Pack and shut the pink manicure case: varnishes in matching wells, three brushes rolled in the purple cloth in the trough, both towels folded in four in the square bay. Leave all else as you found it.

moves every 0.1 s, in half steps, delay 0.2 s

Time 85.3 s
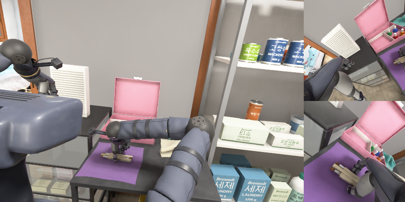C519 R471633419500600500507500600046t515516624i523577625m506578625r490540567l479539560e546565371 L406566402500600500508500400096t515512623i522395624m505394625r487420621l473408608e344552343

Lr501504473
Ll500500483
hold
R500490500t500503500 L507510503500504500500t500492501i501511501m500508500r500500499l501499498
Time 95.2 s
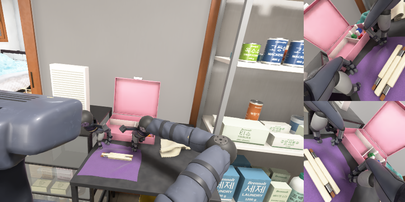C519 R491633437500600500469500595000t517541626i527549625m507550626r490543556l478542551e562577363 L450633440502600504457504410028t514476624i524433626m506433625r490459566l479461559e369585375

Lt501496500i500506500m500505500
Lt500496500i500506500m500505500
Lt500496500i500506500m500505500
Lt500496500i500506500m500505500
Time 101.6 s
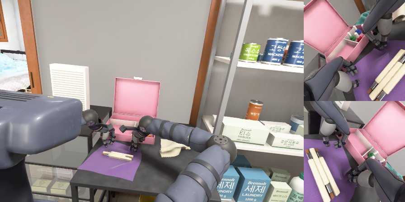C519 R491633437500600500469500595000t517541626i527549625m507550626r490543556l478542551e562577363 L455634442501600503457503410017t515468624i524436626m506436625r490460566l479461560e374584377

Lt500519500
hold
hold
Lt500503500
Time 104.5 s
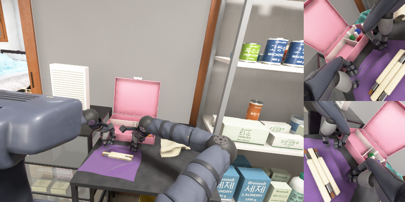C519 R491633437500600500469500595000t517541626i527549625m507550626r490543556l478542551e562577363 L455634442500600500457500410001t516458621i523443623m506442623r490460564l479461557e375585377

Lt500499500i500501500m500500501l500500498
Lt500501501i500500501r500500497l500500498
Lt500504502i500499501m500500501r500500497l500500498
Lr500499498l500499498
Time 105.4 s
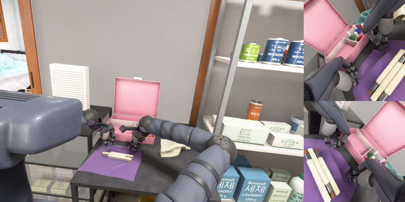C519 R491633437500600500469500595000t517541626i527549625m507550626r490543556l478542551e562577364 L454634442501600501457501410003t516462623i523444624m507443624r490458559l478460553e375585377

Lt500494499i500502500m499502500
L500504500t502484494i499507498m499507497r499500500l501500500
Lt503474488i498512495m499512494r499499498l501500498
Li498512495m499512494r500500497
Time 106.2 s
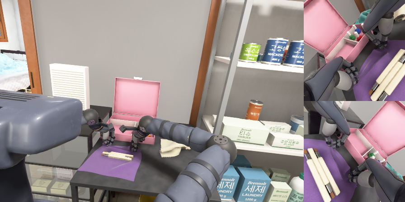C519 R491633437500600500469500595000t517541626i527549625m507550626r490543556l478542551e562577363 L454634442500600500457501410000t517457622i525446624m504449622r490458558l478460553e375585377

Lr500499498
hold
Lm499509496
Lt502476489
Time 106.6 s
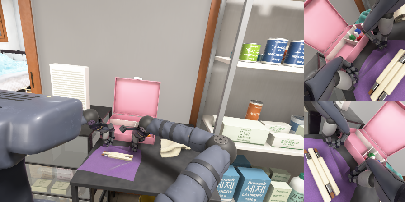C519 R491633437500600500469500595000t517541626i527549625m507550626r490543556l478542551e562577363 L454634442500600500457501410000t517457622i524446624m506449622r490457556l478459551e375585377

Lt502476488
Li496514495
R500504500 L500502500t502475488
R500500500 L499498498i497514494
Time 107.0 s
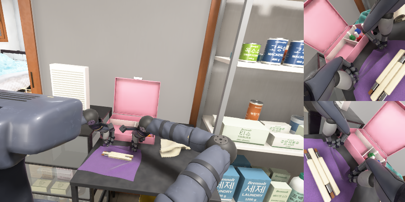C519 R491633437500600500469500595000t517541626i527549625m507550626r490543556l478542551e562577363 L455634442501600500457501410000t516458623i523446625m504451622r490457556l478459551e375585377

R500494500 L499492498i498515493m501508495
R500490500 L498488497t503474487m501509495
R500486497 L498484497i496515494
R499486496 L499484496
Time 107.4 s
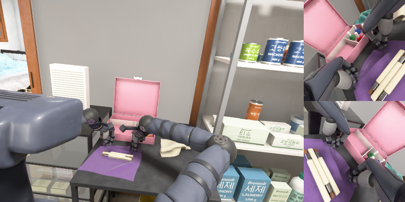C519 R491632437500600500469500595000t517541626i527549625m507550626r490543556l478542551e562576363 L454632442500600500457500410000t517457623i526447625m504451622r490457556l478459551e375584377

R499488496503500500500 L499486496502500499500
R499488496 L498488494i496515493
R501488494504500502500 L497488492504500499500
R501490492506500501500 L498488490506500498500
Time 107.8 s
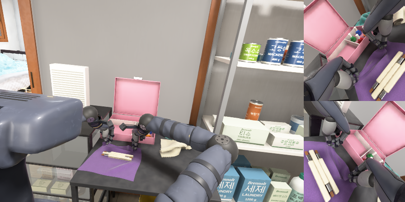C519 R492630436500600501469499595000t517541626i527549625m507550626r490543556l478542551e563576362 L454630441501600501456501410000t516457623i524447625m503452622r490457556l478459551e374583376

R501490492506500501500 L498488490505500497500
R501490492506500501500 L498488490505500497500
R501492492505500504500 L499490491505500497500
hold
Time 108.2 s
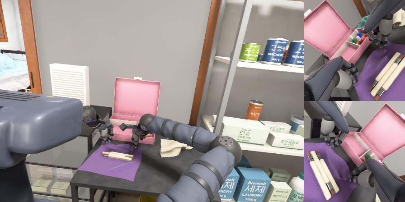C519 R492627435499600505469495595000t517541626i527549625m507550626r490543556l478542551e565576360 L453627439502600505457506410000t516457623i525447625m503452622r490457556l478459551e371581375

hold
L500500500
hold
hold
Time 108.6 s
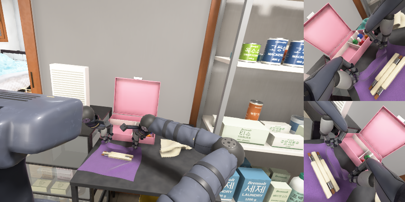C519 R492627434497600506469493595000t517541626i527549625m507550626r490543556l478542551e566576359 L454626438503600506457507410000t516457623i525447625m503452622r490457556l478459551e370581375

R499494491504500499500 L497494492504500499500
R498490484508500501500 L494490485508500497500
R499488478510500503500 L493488480509500496500
R499488478510500503500 L495486479509500496500e480488489
R501492480510500503500e515500480 L495488479509500496500e478488489
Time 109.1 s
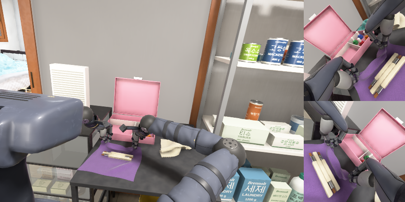C519 R492625432497599510469489594000t517541626i527549625m507550626r490543556l478542551e568576357 L453625436505599510457511410000t516457623i525447625m503452622r490457556l478459551e366580374

R501494480510500503500 L495492479509500496500e478494489
R501494477510500503500 L494496477509500496500
R501496477510500503500 L495498476508500494500
R499498478510500503500 L495498476508500494500
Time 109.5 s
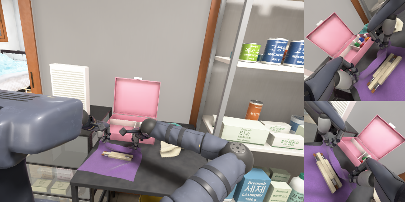C519 R492624428494598518469481593000t516541626i527549625m507550626r490543556l478542551e571577353 L452623432508598517457519412000t516457623i525447625m503452622r490457556l478459551e362579371

R498500477510500503500 L495500476509500496500
R499502478510500503500 L494502477508500497500
R499504478510500503500 L495504476508500497500
R499506478508500504500 L495506476509500496500
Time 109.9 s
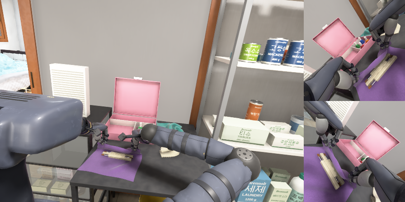C519 R492623423492597525470474592000t516541626i527549625m507550626r490543556l478542551e575580349 L451622427511596524458526413000t516457623i525447625m503452622r490457556l478459551e357580369

R499508478508500504500 L497508478508500494500
R499510478508500501500 L498510480507500495500
R499512478508500501500 L496512481506500498500e489506495
R499512481507500503500 L496514481506500498500e489506495
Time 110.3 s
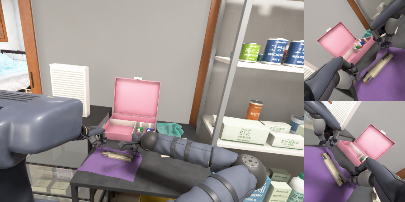C519 R491624419490594531470467590000t516541626i527549625m507549626r490543556l478542551e577583346 L450624422515594530459533415000t516457623i525447625m503452622r490457556l478459551e354583368

R500512483507500503500 L498514480508500497500
R500514483507500503500 L499516481507500495500
R497512482507500503500 L498514484505500497500
R499508488 L498508490
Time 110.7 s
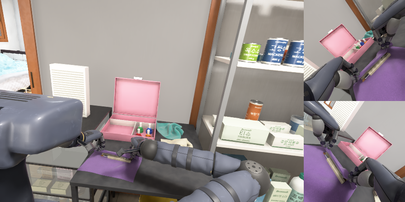C519 R491627415488592537471462588000t516541626i527549625m507549626r490543556l478542551e579586344 L450626418516592535460538417000t516457623i525447625m503452622r490457556l478459551e352586367

L499502496502500499500
R500500500
hold
Rt502532486m498486492
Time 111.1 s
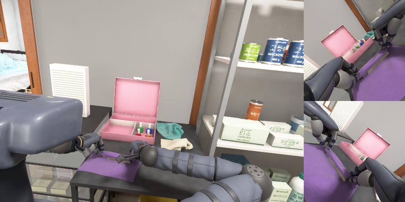C519 R491628413487591539472459587000t516541626i527549625m507549626r490543556l478542551e580588343 L450628417518591537460541418000t516457623i525447625m503452622r490457556l478459551e351587367

Rt501522491i495493497m499493495r500499502l500499501 Lt501484492i496508496m502503498r500501502l500500501
Rt499502497i497506500m500507498r500499504l501498505 Lt500502499i499496499m502490502r500501503l500501503
Rt499487499i498516501m500517500r500498508l501498507 Lt499515502i499487500m501482503r500502508l501502507
Rt499484498i498518499m500518500l501499506 Lt498519502i500487500m502482503r500501505
Ri499515499m500513501r500499505 Lt498516502m501488502
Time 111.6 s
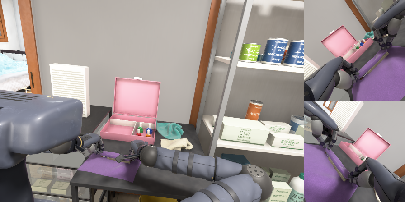C519 R491628413487591539472459587000t516541625i525552626m507553624r490542559l479540554e580587343 L450628417518591537460541418000t517457622i524444625m505447623r490458558l478459553e351587367

Rt500494499i499506499m500504500l500500502 Lt499506500i500496500m501496500r500500502l500500502
Rt500499500i500501500r500500502 Lt500501500
Li500501500m500501500r500500502
Lr500500502
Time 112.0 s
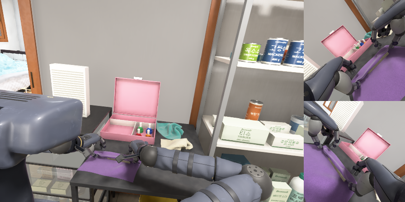C519 R491628413487591539472459587027t515526624i524568625m507568625r490540565l479539559e580587343 L450628417518591537460541418027t515474624i524432625m506432625r490459564l479461559e351587367

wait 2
R500484497496498498500 L499486498495502503500
R500470497490496497500e495472496 L499470496492504506500
R500462493487494495500e497468495 L497462492487506506500
R502464489484492494500 L494466492486508508500
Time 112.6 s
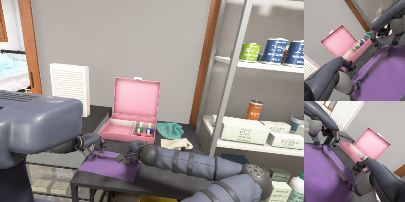C519 R491626413488592537470461587026t515526624i524568625m506568625r490540566l479539559e580585343 L450626417517592534459538417026t515474624i524433625m506433625r490459566l478461559e351584367

R502472482483486493500 L489474488484514509500
R503480476481480491500 L486482483483520510500
R503486473481476491500 L482486481481524511500
R505490472481476491500 L482490481482524513500
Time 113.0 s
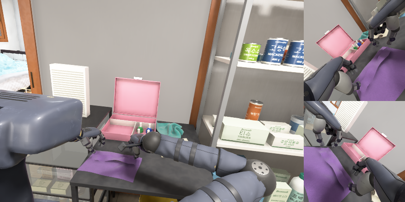C519 R491620409490596524461474588026t515526624i524568625m506568625r490540566l479539559e580581341 L448620414513596523450526418026t515474624i524433625m506433625r490459566l478461559e349577364

R504492470480476489500 L483492480485524513500e492484489
R504492470482476488500 L482492481485524513500e496486491
R502492472483476490500 L482492481485524513500
R500494473486478490500 L485494482486522512500
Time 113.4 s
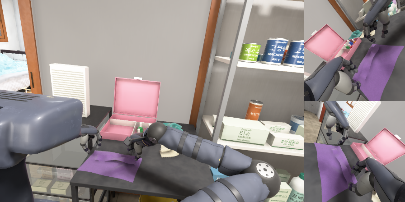C519 R493618402494599509444489582026t515526624i524568625m506568625r490540566l479539559e580579340 L444618409507599509434511426026t515474624i524433625m506433625r490459566l478461559e347574361

R501496484490486492500 L492496489491514509500
R501498494
hold
hold
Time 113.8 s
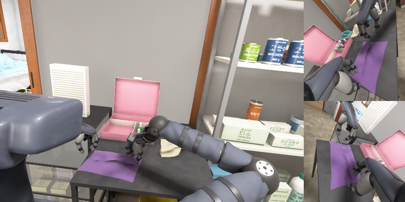C519 R493617397500600500434500575026t515526624i524568625m506568625r490540566l479539559e579578341 L441617405500600500424500434026t515474624i524433625m506433625r490459566l478461559e347574361

R493514493500510500500t500494500i500506500m500506500 L507514495500490500500t500506500i500494500m500494500
R484528487500520500500 L512526489500480500500
R478534483500526500500 L515532487500474500500
R478532483503526500500m500501500e488484514 L515534487500474500500
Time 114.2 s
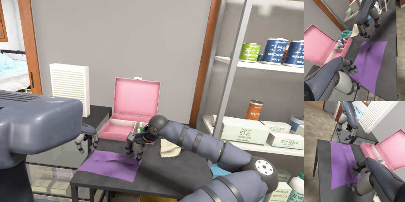C519 R492619397500600499438500578032t515524624i524571625m506571625r490540566l479539559e578578341 L442619405500600500428500431032t515477624i524430625m506430625r490459566l478461559e348573362

R482534485502522499500e487484516 L515534487500478500500
R486532488500518500500e485490518 L512534489500482500500
R490532492500512500500 L507532493500488500500
R495528496 L502530496
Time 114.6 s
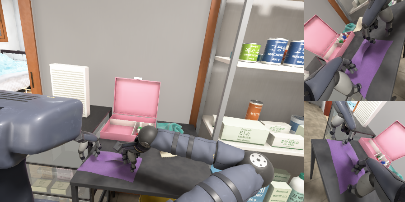C519 R488626393500600500452500588038t515520624i524573625m507573625r490540566l479539559e576575345 L445626402500600500441500419038t515480624i524427625m506427625r490459566l478461559e352573364

R499526498 L500524500
R500522500 L500522500
R500516500 L502518499
R500512500 L500512500e503498500
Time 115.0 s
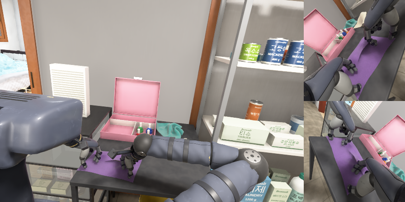C519 R487632393500600500456500590038t515520624i524574625m507573625r490540566l479539559e575577347 L446632402500600500444500417038t515480624i524427625m506427625r490459566l478461559e353575365

R500510500 L500508500
R502510499 L499510498
hold
Rt501500501
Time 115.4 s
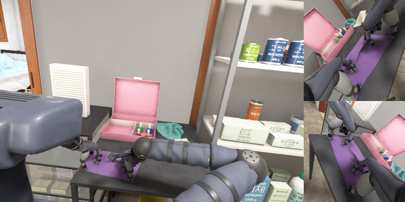C519 R487634393500600501456499590038t514521624i524573625m506573625r490540566l479539559e575577347 L446634401500600500444500417038t515480624i524427625m506427625r490459566l478461559e353575365

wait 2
Rt501504500i500496500m500496500 Lt500496500i500504500m500505500
hold
Rt501504500i500496500m500495500 Li500504500m500505500
Rt501504500i500496500m500495500 Lt501496500i500504500m500505500
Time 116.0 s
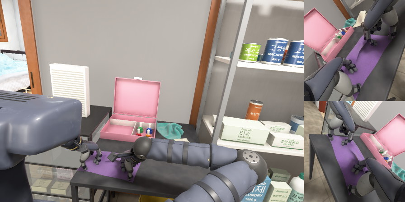C519 R487634392500600500456500590035t514521624i524572625m506571625r490540566l479539559e575577347 L446634401500600500444500417035t514479624i524429625m506429625r490459566l478461559e353575365

Ri500496500 Li500504500m500505500
Rt501500500i500496500m500495500 Lt501496500i500504500m500505500
Ri499496500m500495500 Li500504500m500505500
Ri499495500m500495500 Lt501496500i500504500m500505500
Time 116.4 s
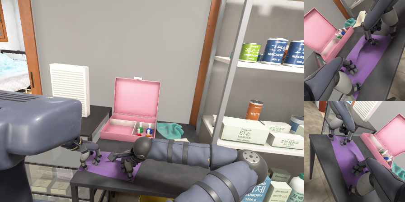C519 R487634392500600500456500590029t514522624i524567625m506566625r490540566l479539559e575577347 L446634401500600500444500417027t514476624i524433625m506435625r490459566l478461559e353575365

Rm500495500 Lt500496500i500504500m500505500
Ri500495500m500495500 Lt500496500i500505500m500505500
Ri500494500m500495500 Lt500496500i500505500m500505500
Ri500494500m500495500 Lt500496500i499505500m500505500
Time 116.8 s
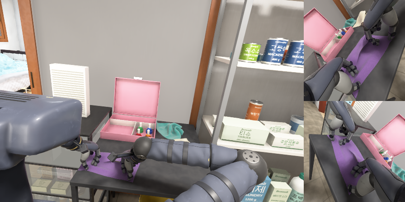C519 R487634393500600501456499590026t514521624i524565626m506560625r490540566l479539559e575578347 L446634401500600500444500417019t515472624i524438625m507440625r490459566l478461559e353575365

Ri499498499m500495500 Lt500496500i499505500m500506500
Rt500501500m500495500 Lt500496500i499506500m500506500
Rm500495500 Lt500496500i500503499m500506499
Rm500495500 Lt500496500i500501499m500506499
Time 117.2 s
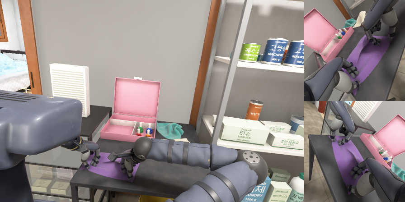C519 R487634393499600501456499590021t515522624i524563626m507553625r490540566l479539559e576578347 L446634401501600501444501417009t515468624i524442626m507446626r490459566l478461559e353575365

Rt500503500i500499500m500499500 Lt500495500
Rt501514497i499494498m499495497r500500498l500500499 Lt500495500
Rt503526493i498488496m499491494r500500497l500500497 Lt500495500m499503500
Rt504531489i498485494m498487492
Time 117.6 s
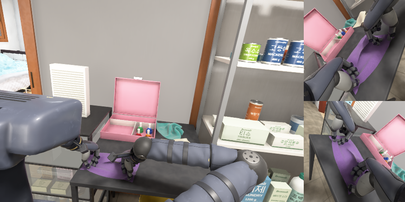C519 R487634393500600501456499590017t515523624i524562625m507549625r490540566l479539559e575578347 L446634401501600500444501417003t515464625i524443625m507451626r490459566l478461559e353575365

Ri498487495r500500497l501501497 Lt501487496i499506498m499507497r500500499
Rt501520492i499491497m497489494r500500497l501501498 Lt503476490i497512496m498512493r500500497l500500498
Rm498489494l501501498 Lt504467484i497516494m497517490l501500497
Rt501520492i498490497m498488494r500500497l500500498 Lr500500497
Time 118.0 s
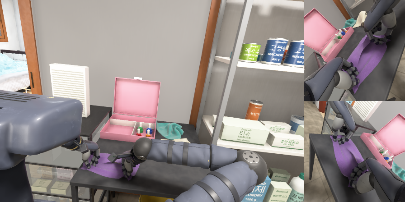C519 R487634393500600501456499590000t518539621i523553622m506545622r490540562l479540556e575578347 L446634401500600500444501417000t515463625i524445625m507451626r490459565l478461559e353575365

Rt501521491i498489497l500500498 Lr500500497l501499498
Rr500501497l500500498 Lr500500497l500500498
Rt500522490i498489495l500501498 Lr500500497l500500498
Rt501523490i497489495r500501498 Lt503468485r500500497l500500498
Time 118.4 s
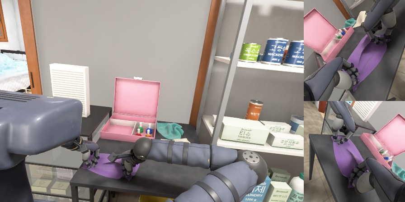C519 R487634393500600501456499590000t518539622i523552624m506543623r490540559l479540553e575578347 L446634401500600501444501417000t516462624i525448624m507452626r490459562l479460556e353575365

Rl500501499 Ll500499498
Rr499501499 Lr500499497l500499498
R500504500i497488495 L498508501l500499498
R500496500r500501499 L498500501
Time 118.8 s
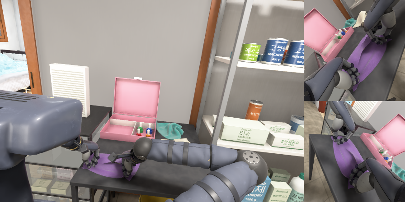C519 R487634393500600501456499590000t518539622i524551624m506543623r490541557l478541551e576578347 L446634401500600501444501417000t516462625i525448624m507452626r490459558l479460553e353575365

R501488502r500501499 L498492501r499499499l500499499
R501482502t501523489 L498484501
R501480502 L498480501r499498499
R501482504497500500500 L500482503498500501500
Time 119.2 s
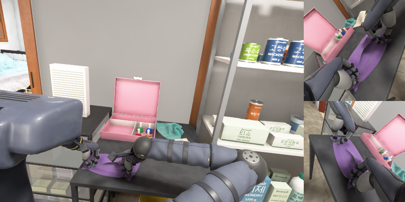C519 R487632393500600500456500590000t518540622i524551624m506543623r490543556l478542551e575577347 L446633401500600500444500417000t516462625i525448624m507451626r490458556l478458551e353574365

R501484509496500498500 L499484506
R502486510496500498500 L500486507497500502500
R501484509 L500486507497500502500
R502484510497500500500 L500486507497500502500
